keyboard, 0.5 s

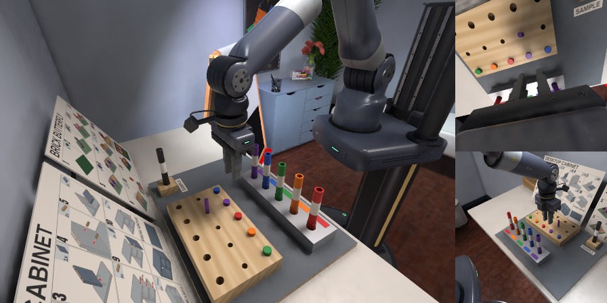R 2 328 446, 1 100 1, -50 0 87, 24. Base. Camera 471, -2 52 85, 100 3 0

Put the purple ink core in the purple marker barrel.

> a58 f37 s34
